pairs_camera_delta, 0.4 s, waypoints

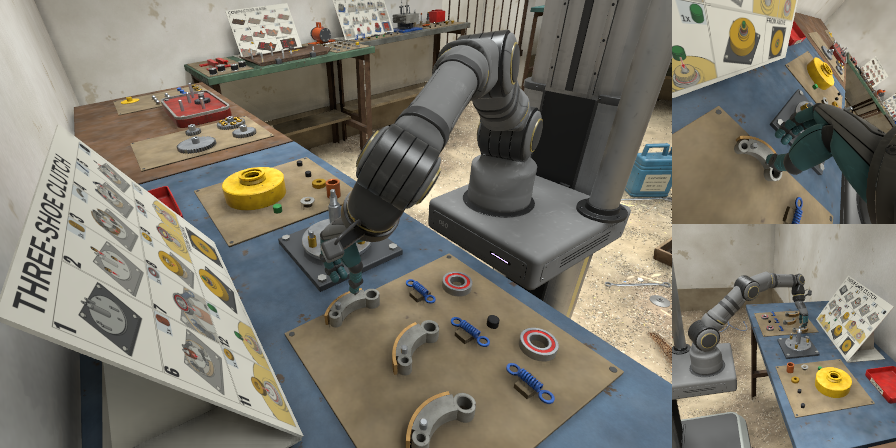R 13 76 534, 12 87 49, -52 -36 77, 24, tips 12 21 105, 20 58 105, 6 58 105. Base. Camera 405, -8 -84 -54

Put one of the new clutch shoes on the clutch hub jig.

position x=+1 y=+6 z=+5 grip=+3 thumb thumb_x=+0 thumb_y=-2 thumb_z=+0 index index_x=+0 index_y=+2 index_z=+0 middle middle_x=-1 middle_y=+2 middle_z=+0
